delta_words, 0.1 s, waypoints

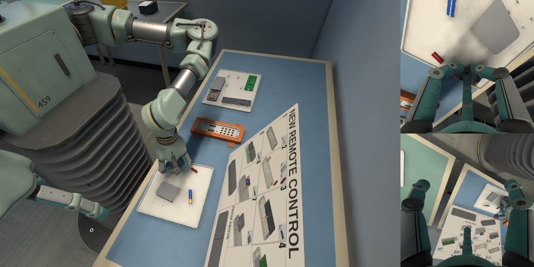R -252 305 105, 0 100 0, 39 0 92, 142, tips 0 -82 147, 71 41 147, -71 41 147. L -115 574 365, 0 100 0, -67 0 -74, 16, tips 0 16 146, 14 -8 146, -14 -8 146. Base. Camera 598, -4 75 66, 100 6 0

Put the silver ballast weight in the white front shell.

R near 1 tipaway 0 L down 3 tipaway 0 close 1t500500500i500500500m500500500 B500500500
